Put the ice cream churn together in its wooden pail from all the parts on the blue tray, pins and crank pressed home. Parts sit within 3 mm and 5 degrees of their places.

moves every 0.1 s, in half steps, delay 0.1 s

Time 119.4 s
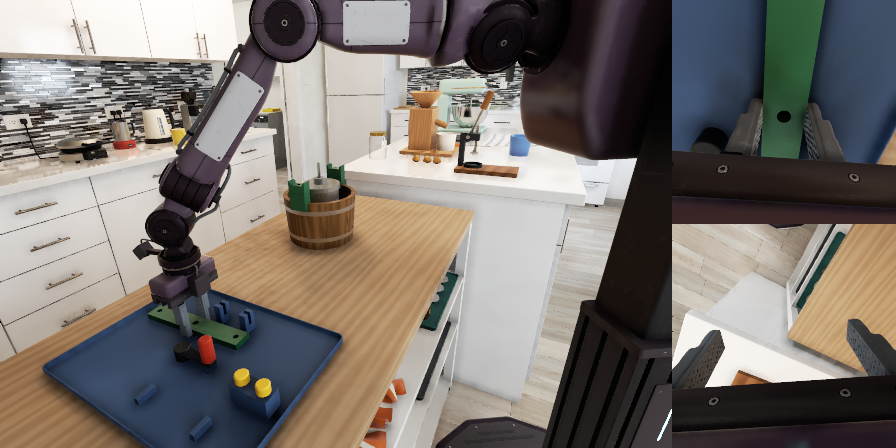C523 R619504477500600500400500494110e682413427 L428608387500600500543500590035e483480389

L502448500500498500500
L504420501500490502500
L509402507500482500500
L512394515500474500500
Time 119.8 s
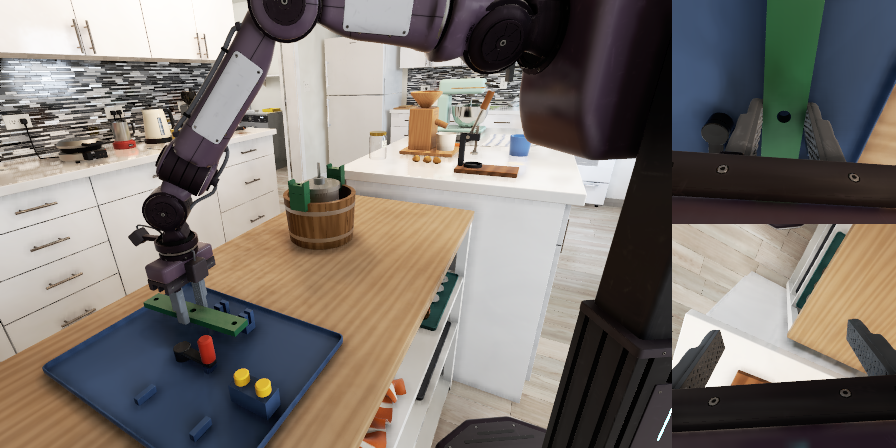C523 R619504477500600500400500494110e682413427 L428598387500600500540500592035e485471386

L517398524500468500500
L521402534500466500500
L524406543500466498500e528446480
L531414552500466498500e526456482
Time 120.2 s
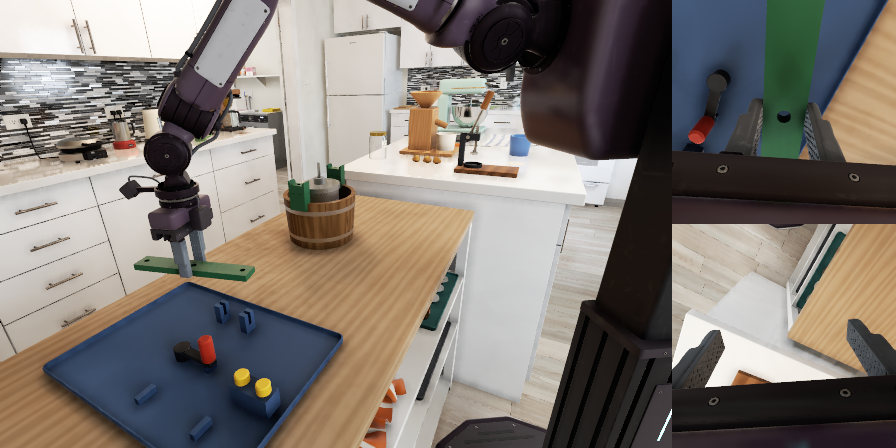C523 R619504477500600500400500494110e682413427 L431576392499600500518500598035e491454381

L536420560502468500500e525460491
L541430567502468500500
L544438575500466500500
L545448581500466498500
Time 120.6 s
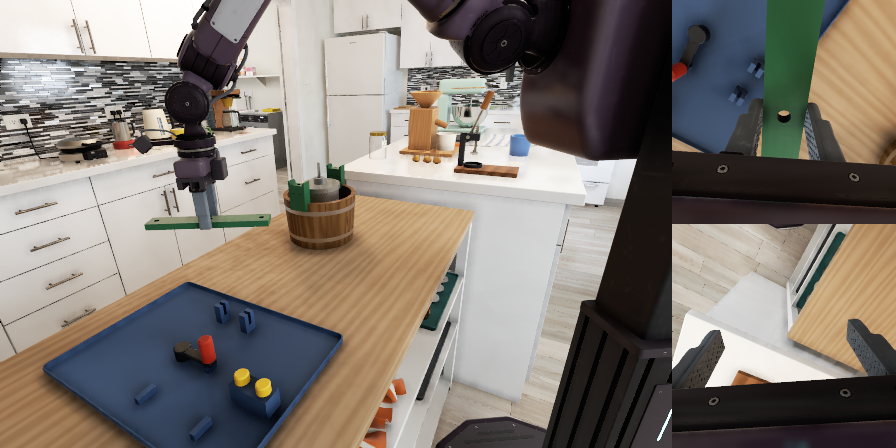C523 R619504476500600500400500494110e682413427 L439559405499600500493500600035e497444378

L547456582500468498500
L550466584500468500500
L550470586500468500500
L552476588502468500500
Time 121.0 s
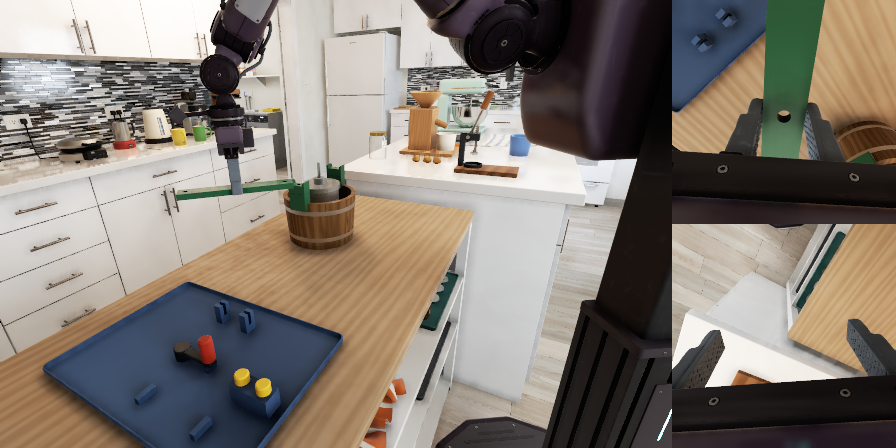C523 R619504477500600500400500494110e682413427 L448550424500600499468501595035e498442379

L552480588502468500500
L552486588500468500500
L552490588500466500500
L552496590502466500500
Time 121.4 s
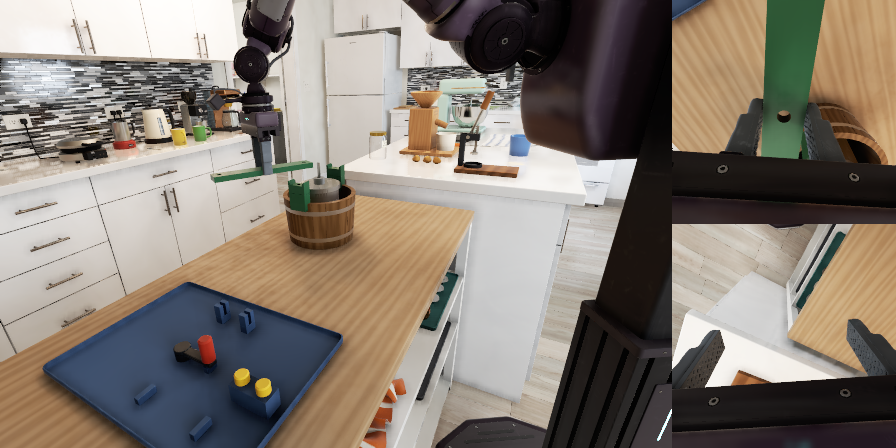C523 R619504476500600500400500494110e682413427 L459546444500600499446500584035e494446384

L552498588502468500500e478530560
L552500588500468500500e488516572
L552500590500468500500e495512579
L554504590502468500500e503508582
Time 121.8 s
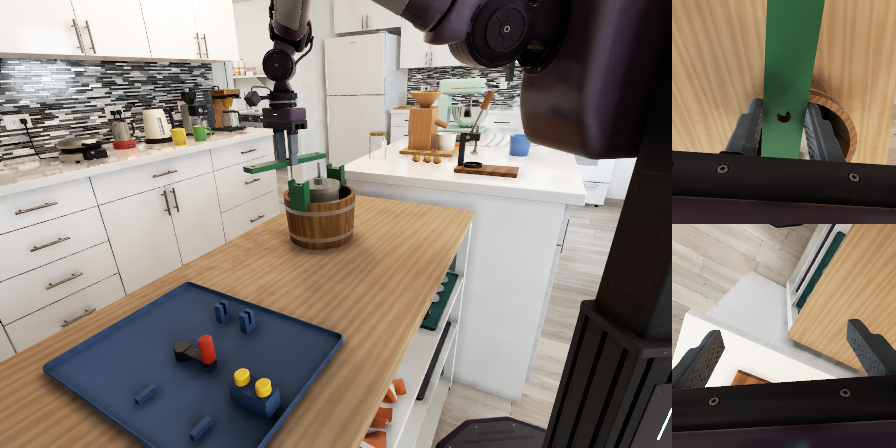C523 R619503477500600500400500494110e682413427 L470546464500600499426500567035e490452396

L552506588504472499500
L547506580502480500500
L542504569502490500500
L535504552502496500500
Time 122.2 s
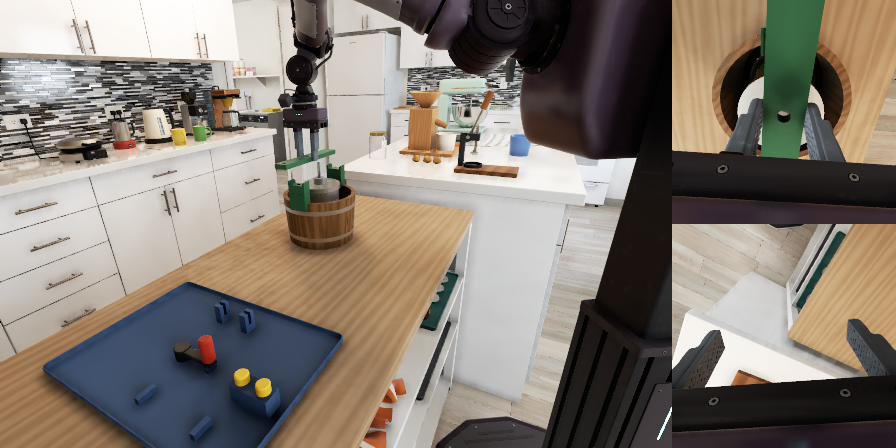C523 R619504477500600500400500494110e682413427 L480548483500600499413500550035e492452414

L525502533
L512498517
R501498496
hold
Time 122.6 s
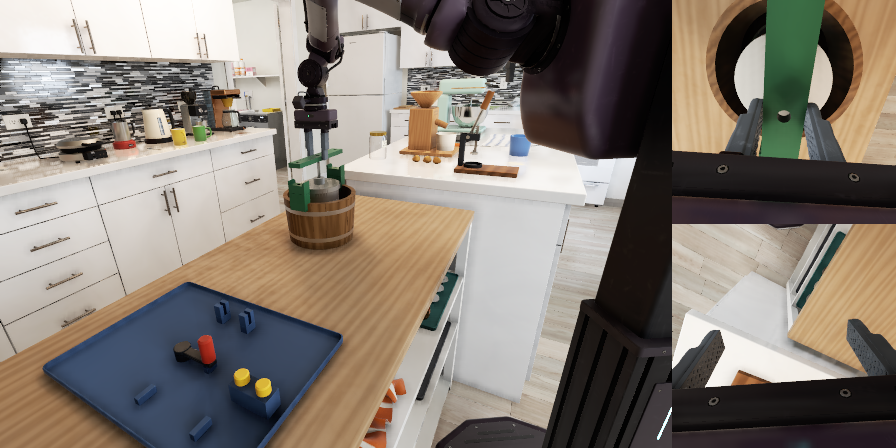C523 R619504477500600500400500494110e682413427 L485550492500600499412500548035e495451422

hold
L502506498502500500500
L502516498
L501524496
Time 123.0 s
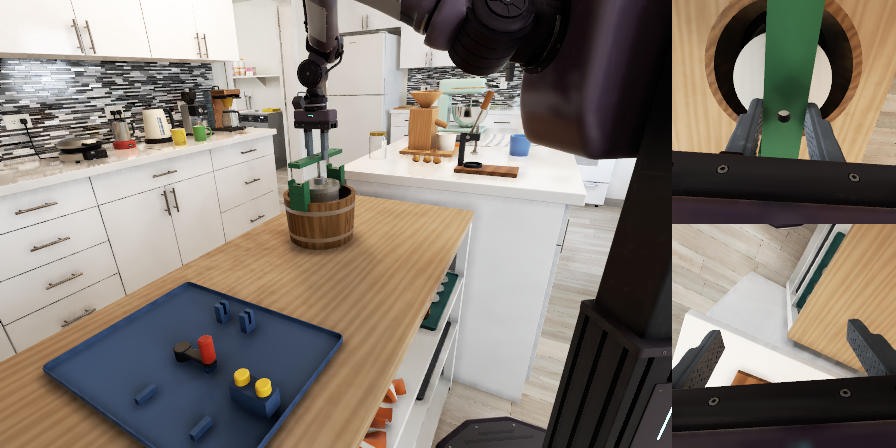C523 R619503476500600500400500494110e682413427 L485550492500600500412500548035e495452422

L504526497
L504526497
L502522498
L501520496
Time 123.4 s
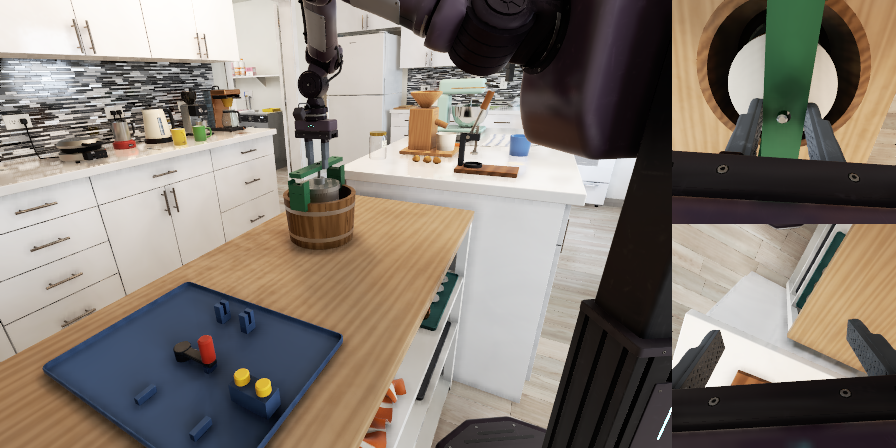C523 R619504477500600500400500494110e682413427 L485557492500600500412500548035e494454423

L503516496
L503508496
L502500498
hold
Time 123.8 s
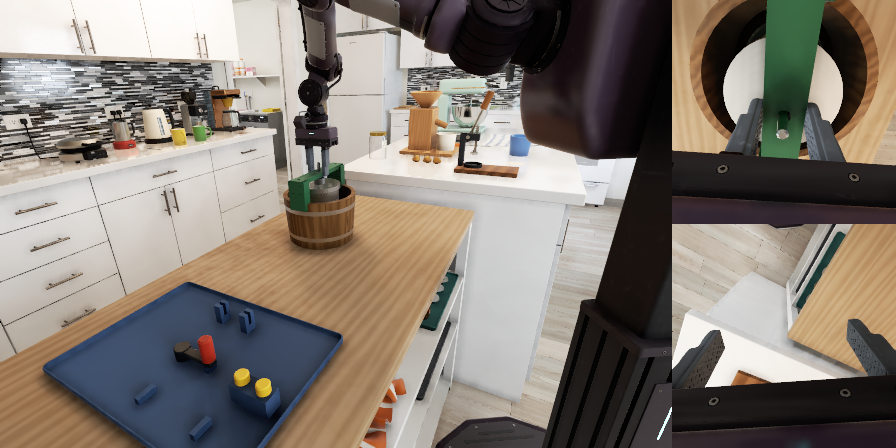C523 R619504477500600500400500494110e682413427 L485561492500600500412500548035e494456424

hold
L502498498500500502517
hold
L502498498500500500500
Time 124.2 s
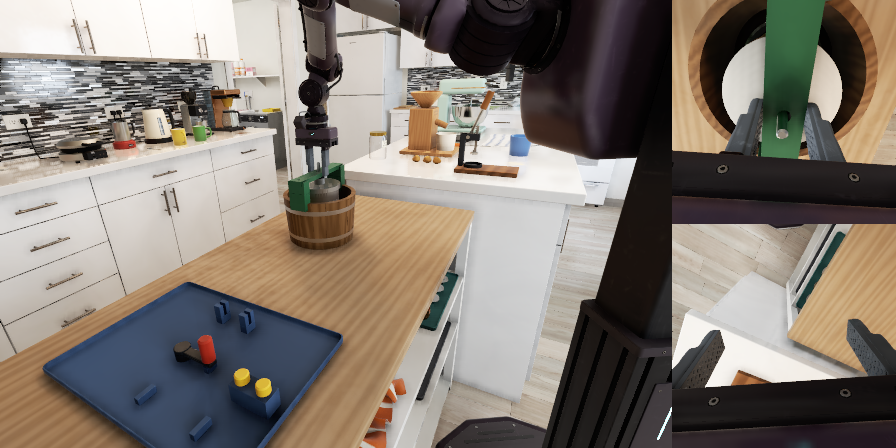C523 R619503477500600500400500494110e682413427 L485561492500600501412499548035e494456424

hold
hold
L503496496
L503492496
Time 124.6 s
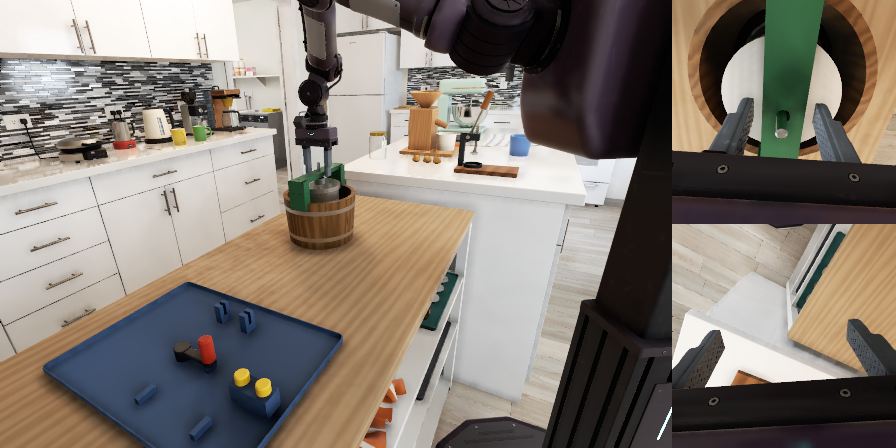C523 R619504477500600500400500494110e682413427 L485561492500600500413500548052e494456425

L502472498
L501450494
L498440470500504500500
L494446444500512500500
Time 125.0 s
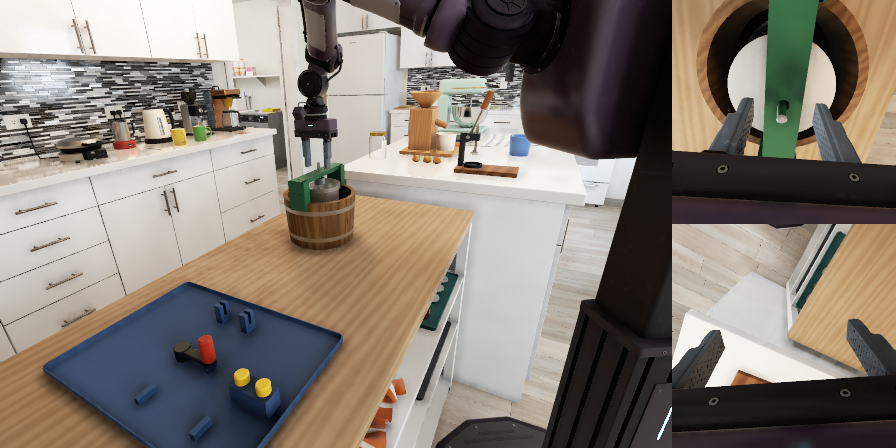C523 R619504477500600500400500494110e682413427 L485554491500600501413500549052e494454423

L489472421500520500500
L485498407500526500492e479512420
L485512403498528500500e492496424
L487516403498530500500e503484429
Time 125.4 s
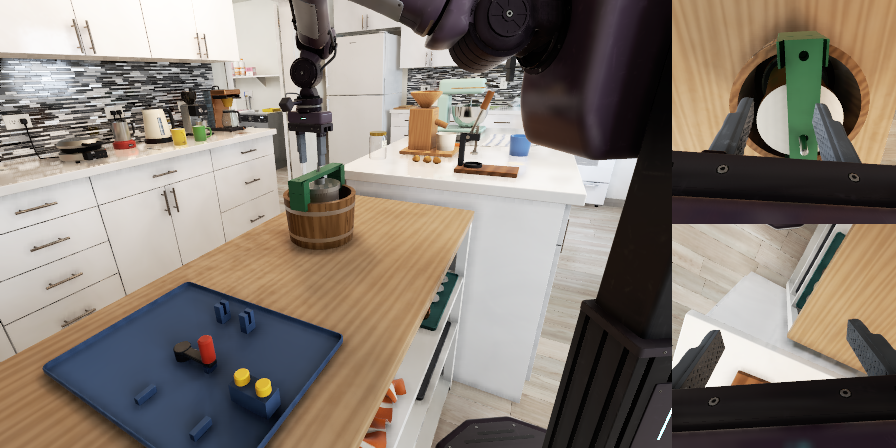C523 R619503476500600500400500494110e682413427 L482550474500600501422500562052e489454405

L489518401500532502500e511476430
L488520395500534502500e521464433
L485522391498534500500
L485524389498534500500
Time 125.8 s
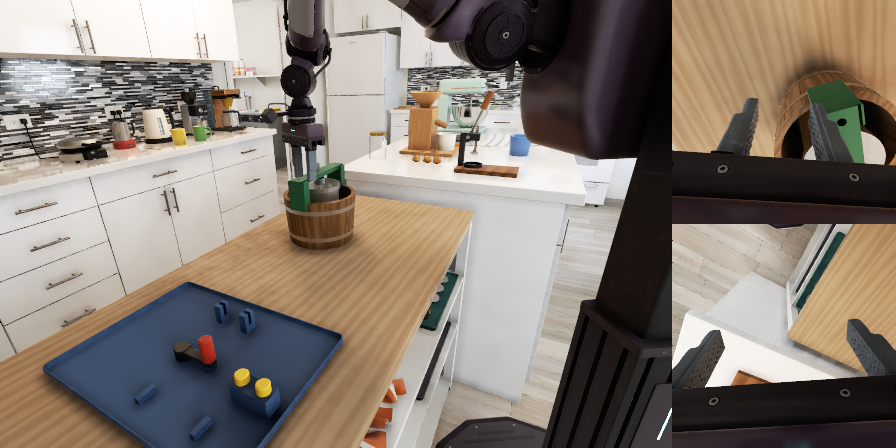C523 R619504477500600500400500494110e682413427 L479554452500600501440499580044e492448389

L485526391500536500500
L484526393500536500500
L484526393500534500500
L486526395500534500500
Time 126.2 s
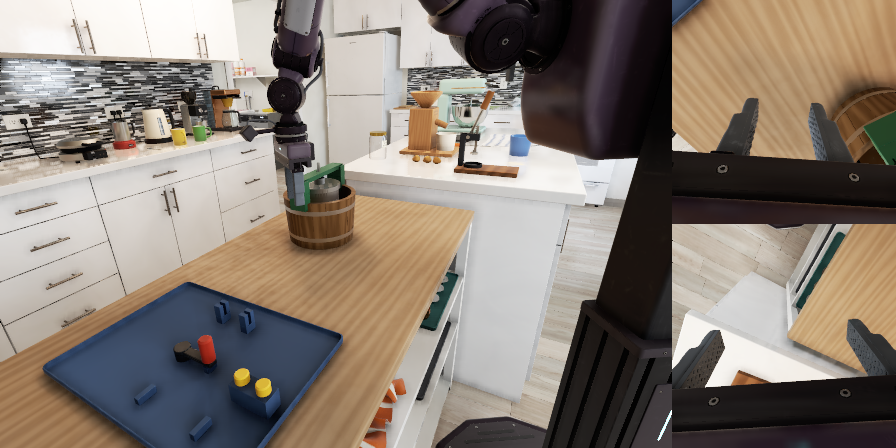C523 R619503476500600500400500494110e682413427 L475561428500600501464499593044e500440379

L486528395500534500500
L486528393500536500500
L486528395500536500500
L484530395500534502500e501494510
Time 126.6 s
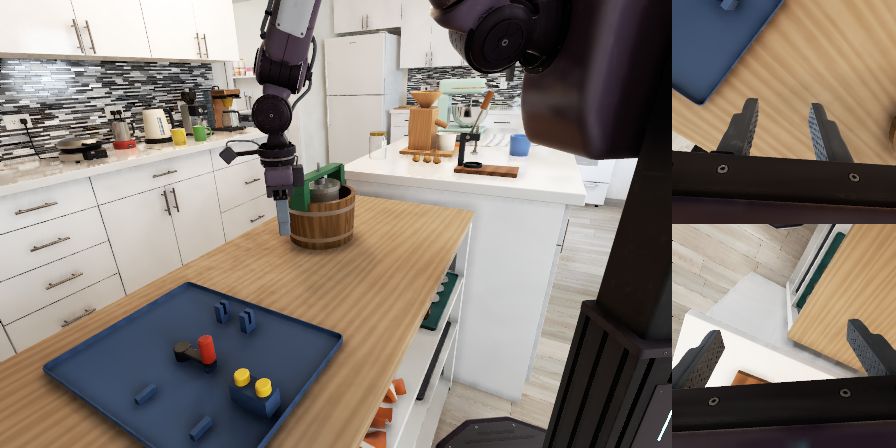C523 R619503477500600500400500494110e682413427 L472567405501600501490499599044e504436374

L484532395500534502500
L486532395500536500500
L486532395500536500500
L484532395500534502500
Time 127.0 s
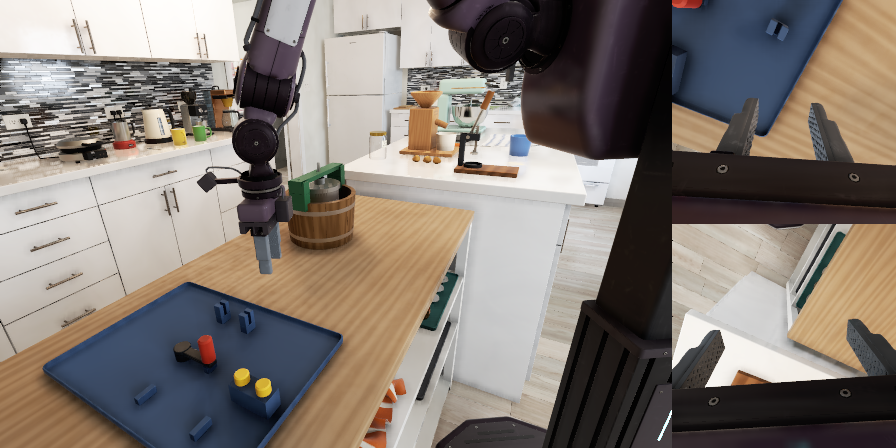C523 R619504477500600500400500494110e682413427 L468575383501600501517499599044e504436376

L486534397500534502500
L486536397500534500500
L487536403500530500500
L488532413500522502500
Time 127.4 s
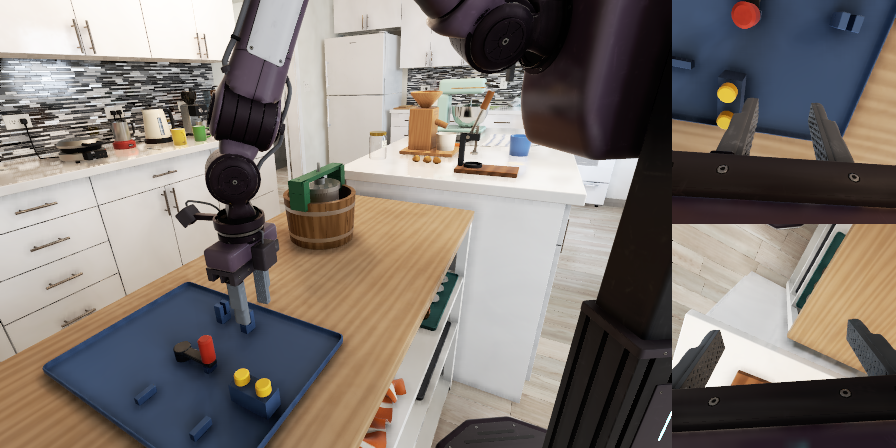C523 R619503476500600500400500494110e682413427 L464583360501600501541499591044e498444375

L490526427500512502500
L493518448
L498510470498500500500
L502504486
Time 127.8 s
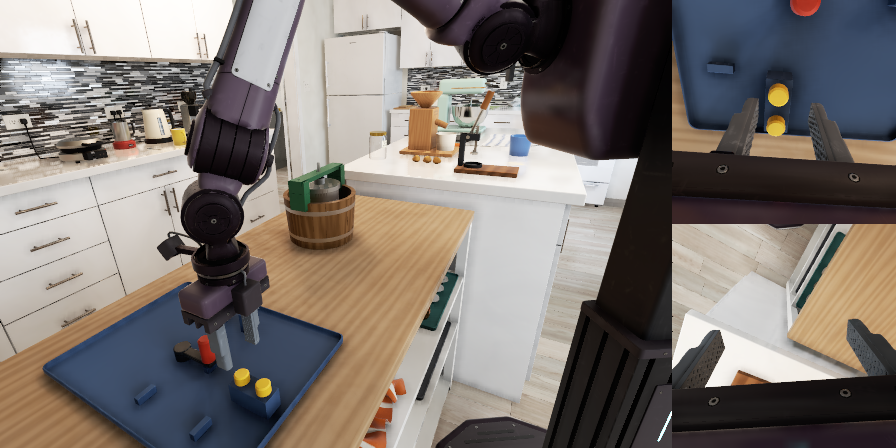C523 R619503476500600500400500494110e682413427 L462588346501600501548499587044e494453373

hold
L502498500
hold
L502506498
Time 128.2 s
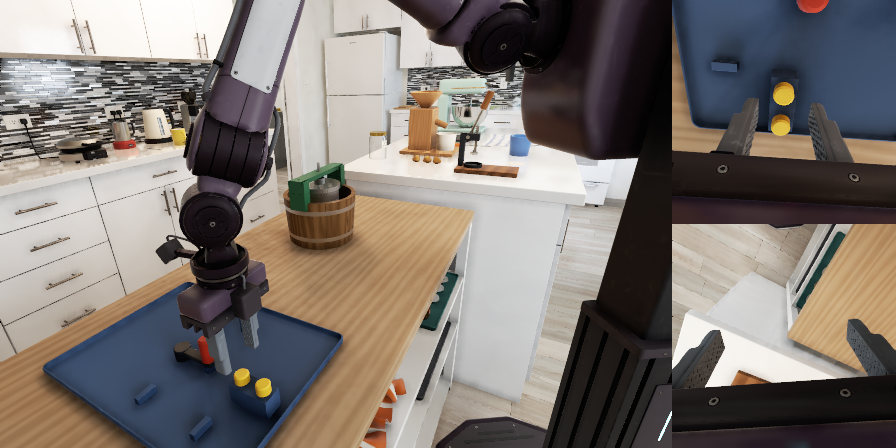C523 R619504477500600500400500494110e682413427 L462589346501600500548499588044e493454373

L502520500
L500530502500500502500
L500534500e491530493
L502534498500500502460
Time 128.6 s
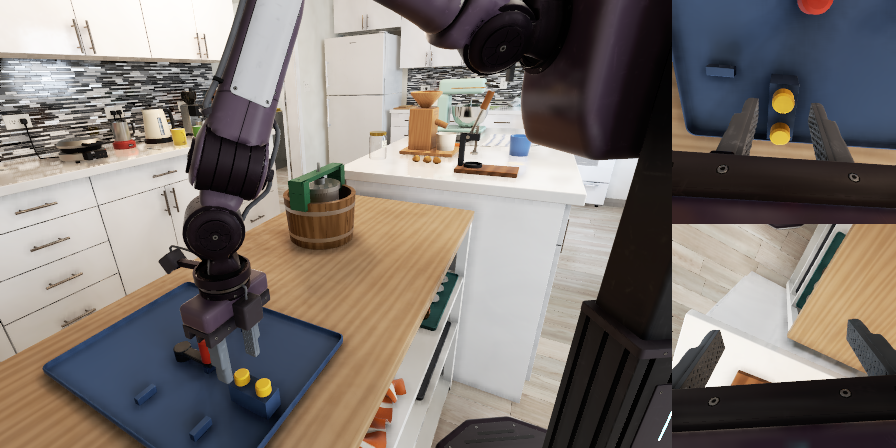C523 R619503477500600500400500494110e682413427 L462594346500600500548500588044e492457373

L502528498500500500460
L502518498500500500460
hold
L502500500500500500461
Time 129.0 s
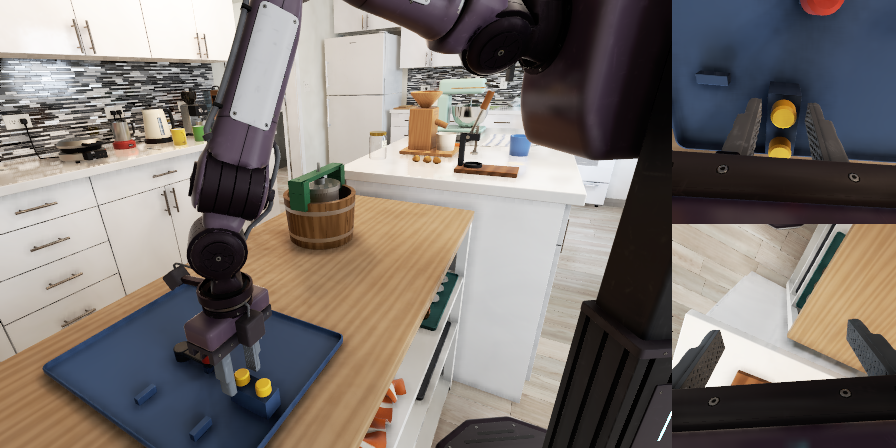C523 R619503477500600500400500494110e682413427 L462599346500600500548500588032e490463372

L502498500
hold
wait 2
L502478498
L502456500
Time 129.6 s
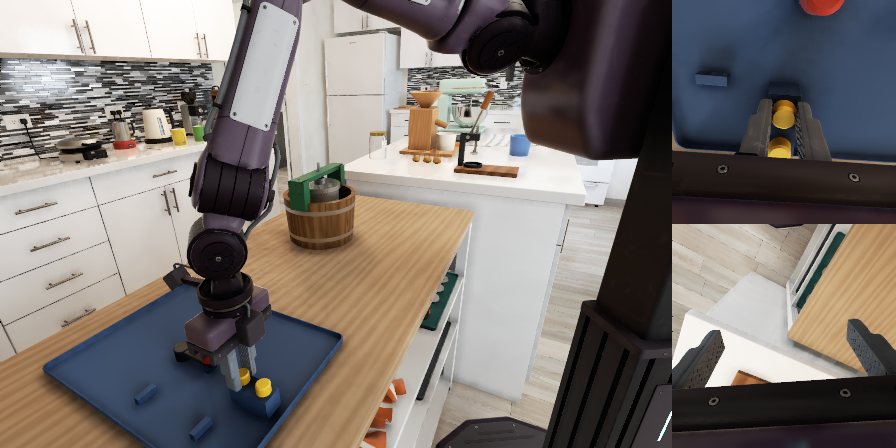C523 R619503477500600500400500494110e682413427 L462599346500600500548500588020e490463372

L504446501
L504448512
L506460544
L508474576500500500500
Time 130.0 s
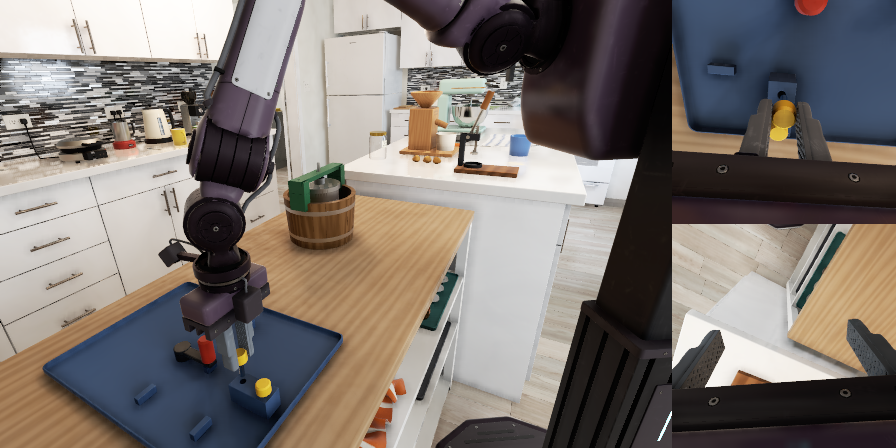C523 R619504477500600500400500494110e682413427 L462589347500600500548500588020e494454373

L511480593
L512476601e516466514
L512472603
L514468601
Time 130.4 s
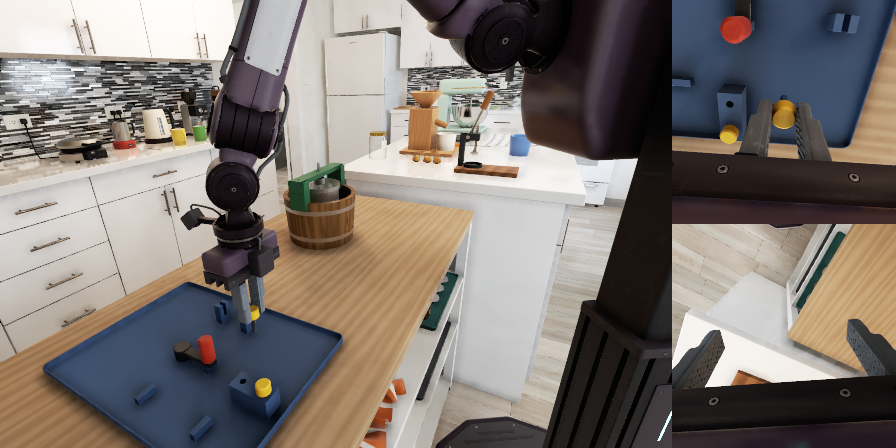C523 R619504477500600500400500494110e681413427 L464584367500600500548500588020e497445377

L514466601
L512464601
L511462599
L511460599
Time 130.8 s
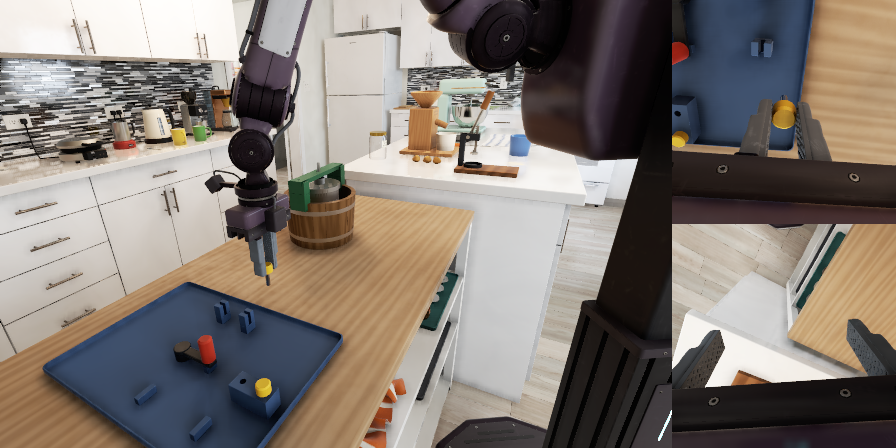C523 R619503477500600500400500494110e682413427 L466577390500600500548500588020e500439380

L511458597
L511456597
L511456597
L511454597
